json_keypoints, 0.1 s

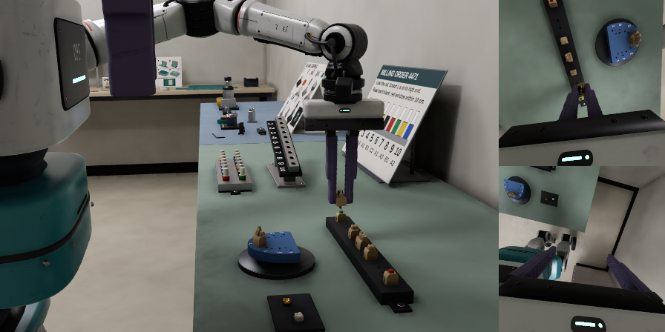R 231 -286 323, 0 0 -100, 0 -100 0, 128. L 544 143 83, 0 0 -100, -98 19 0, 17. Base. Camera 246 -646 336, 17 96 -23, 98 -18 -2
{"right": {"points": [231.1, -286.1, 442.7, 231.2, -211.8, 322.9, 230.9, -359.8, 322.5]}, "left": {"points": [544.0, 143.1, 202.5, 526.4, 146.5, 82.5, 562.6, 139.3, 82.6]}, "base": [0.0, 0.0, 0.000]}

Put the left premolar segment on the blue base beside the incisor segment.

{"right": {"points": [231.1, -286.2, 442.7, 231.2, -211.9, 322.9, 230.9, -359.9, 322.5]}, "left": {"points": [512.6, 132.6, 211.8, 498.9, 138.4, 91.8, 525.0, 127.0, 91.7]}}
